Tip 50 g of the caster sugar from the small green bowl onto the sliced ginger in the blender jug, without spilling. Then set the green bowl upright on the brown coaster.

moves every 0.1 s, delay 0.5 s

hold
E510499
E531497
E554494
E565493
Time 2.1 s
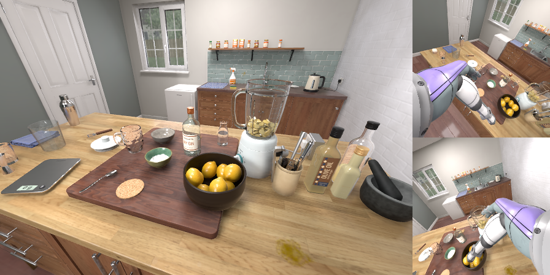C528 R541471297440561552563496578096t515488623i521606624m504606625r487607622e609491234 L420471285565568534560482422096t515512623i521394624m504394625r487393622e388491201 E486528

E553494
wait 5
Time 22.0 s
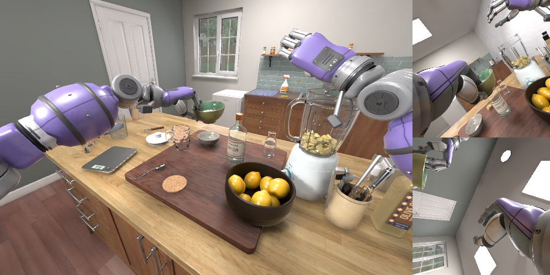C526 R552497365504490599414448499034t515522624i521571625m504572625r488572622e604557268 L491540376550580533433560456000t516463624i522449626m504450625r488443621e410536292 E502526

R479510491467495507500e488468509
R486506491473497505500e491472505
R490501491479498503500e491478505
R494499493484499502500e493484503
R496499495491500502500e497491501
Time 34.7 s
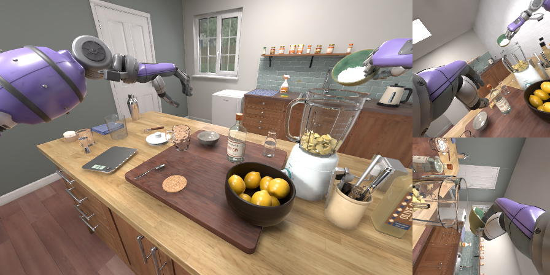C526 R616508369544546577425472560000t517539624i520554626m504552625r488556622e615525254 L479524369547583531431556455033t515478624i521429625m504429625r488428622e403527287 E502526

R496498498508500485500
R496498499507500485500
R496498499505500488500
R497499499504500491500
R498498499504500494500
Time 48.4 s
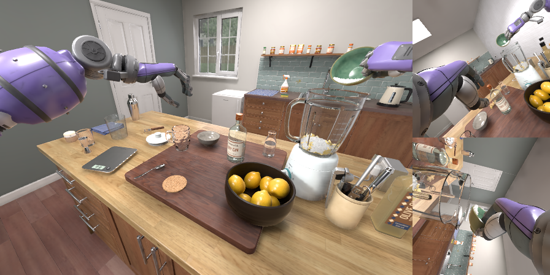C526 R616508371549537579422478558000t517539624i520554626m504552625r488556622e615526253 L479524369547583531431556455033t515478624i521429625m504429625r488428622e403527287 E502526

R446496506495500512500e491490512
R446496506495500511500e488490513
R446500507495500511500e487491514
R445498507496499511500
R445501505495498512500
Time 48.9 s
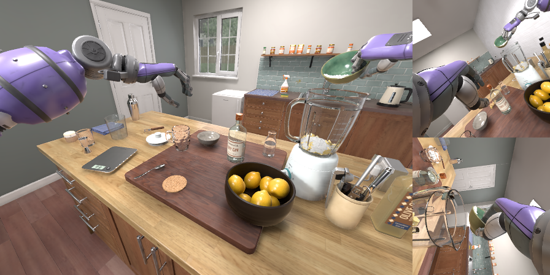C526 R606507373534560573430464562000t517539624i520554626m504552625r488556622e611522259 L479524369547583531431556455033t515478624i521429625m504429625r488428622e403527288 E502526

R447505503494496512500
R452514501492492512500
R457521500492488512500e492506512
R462525500492487512500
R463526499492487511500
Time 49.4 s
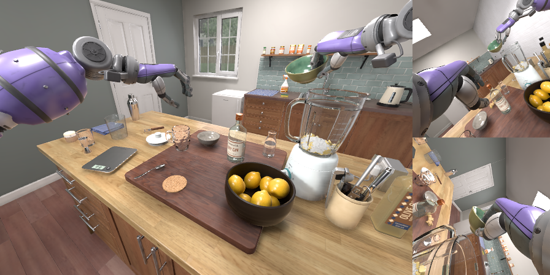C526 R577507376520572567438457565000t517539624i520554626m504552625r488555622e605517266 L479524369547583531431556455033t515478624i521429625m504429625r488428622e403527288 E502526

R464526499492487511500
R463527499492487511500
R463527499492487511500
R463526499492487511500
R458527499493488510500e483517516
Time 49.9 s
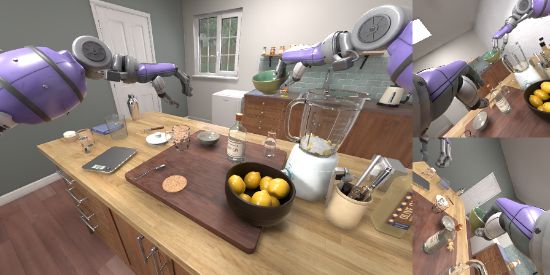C526 R552517377493582556437453562000t517539624i520554626m504552625r488555622e599519274 L479524369547583531431556455033t515478624i521429625m504429625r488428622e403527288 E502526

R454526500495490508500e481516516
R454519501497494505500e482509513
R457514501
R467508500
R479506500
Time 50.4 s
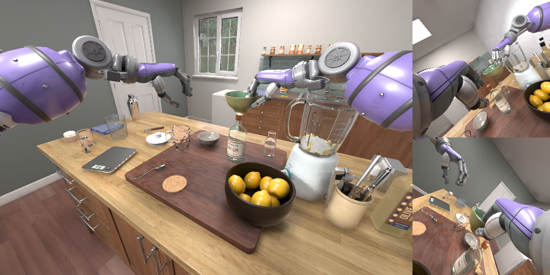C526 R534530376468586541433449554000t517539624i520554626m504552625r488555621e593528282 L479524369547583531431556455033t515478624i521429625m504429625r488428622e403527288 E502526

R490503500
hold
hold
hold
hold
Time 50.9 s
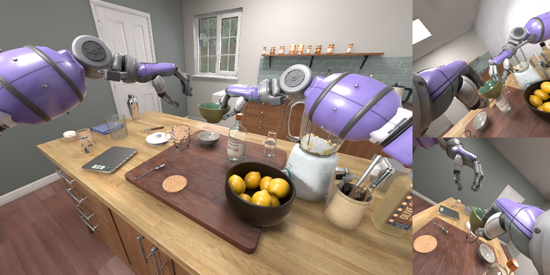C526 R511540376458585532432447551000t517539624i520554626m504551625r488555621e585532288 L479524369547583531431556455033t515478624i521429625m504429625r488428622e403527287 E502526

hold
hold
hold
hold
hold
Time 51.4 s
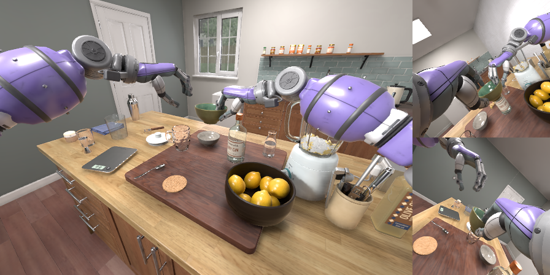C526 R509540376458585532432447551000t517539624i520554626m504551625r488555621e583533289 L479524369547583531431556455033t515478624i521429625m504429625r488428622e403527288 E502526

hold
hold
R500499500
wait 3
L505502503499500501500t500499500i500501500r500501500
L510506507t500498500i500502500m500502500r500502500
L518511512498500502500t500496500m500501500
L523516516497500502500t501490498i500505499m500503499r500504500
L522520515497500502500t500499500i500501500m500501500
L517523512t501493498i500505499m500503499r500503500
L510520507t500502501i500500501m500501501
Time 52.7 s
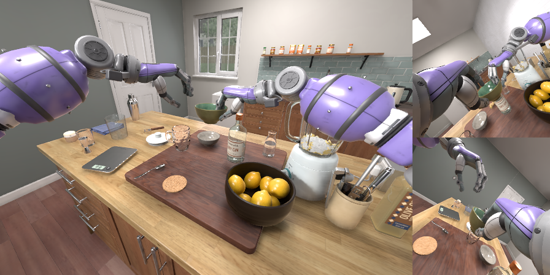C526 R509540376458585532432447551000t517539624i520554626m504551625r488555621e583533289 L480525370547583530430556455033t515477624i521429625m504429625r488429622e404527288 E502526

L506517504500500500500t500499500i500501500r500502500
L504514502t500491498i500505499m500503499e501503501
L503511502t500502501i500501500m500501500
L502506501t500493499i500505499m500503499
Lt499505502i500498501m500501501
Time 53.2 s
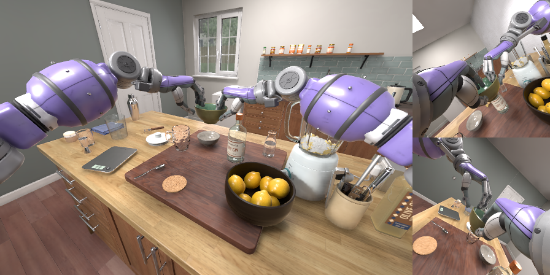C526 R509540376458585532432447551000t517539624i520554626m504551625r488555621e583532289 L490534376545586527429552453022t516470623i521434625m504432625r488433622e413529294 E502526

Lt500497500i500502500m500501500
Lt500502501i500500501m500501501r500503500
Lt500497500i500504500m500505500r500505500
Lt500497500i500504500r500505500
Li500505500m500505500r500505500
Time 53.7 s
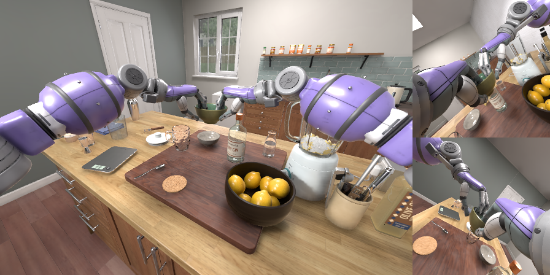C526 R509540376458585532432447551000t517539624i520554626m504551625r488555621e583532289 L492540378544586527429552452018t515468624i521436625m504434625r488435622e415531295 E502526

Lt500497500i500504500m500505500r500506500
Lt500497500i500504500m500505500r500500499
Li500505500m500505500r500499499
Lt500502500i500505500m500505500
Li500502500m500505500
Lt501487496i499507497m500503498r500502499
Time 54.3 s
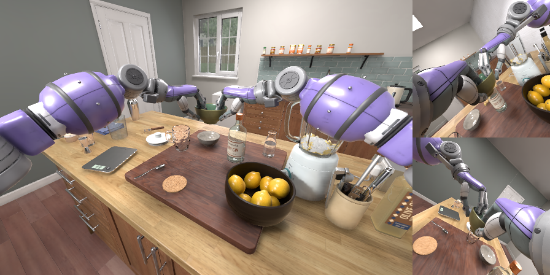C526 R509540376458585532432447551000t517539624i520554626m504551625r488555621e583533289 L492540377544586527429552453008t515464624i521442625m504440625r488440622e415531295 E502526

Lt503474490i499513494m500505496r500503499
Lt503474490i499513494m500505496
Li499514493m500507496
Lt502478490i499515493r500503499
R500500500t502528487i500482492m500493496r500497499 Lt503475488i499517492m501509496r500504499
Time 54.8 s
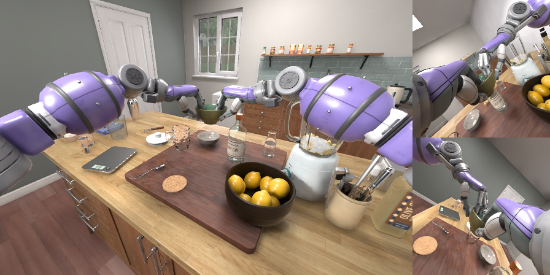C526 R509540376458585532432447551000t517539624i520554626m504551625r488555621e583533289 L492540377545586527429552453003t515465624i521446626m504447626r488440621e415531295 E502526

Rt500510497i500494498m500498499r500499500 Lt503471486i498519491m501509495
Rt500499500i500501500m500501500r500501500 Li495518491
Rt500499500i500502500r500501500 Lt502467482i493519490r500504499
Rt500499500i500501500m500502500r500502499 Lt503468483m501509495
Rt500498500i500502500m500502500r500502500 Li499521490r501505498
Rt500495499i500505499m500507499r500505500 Lt504469484r501506498
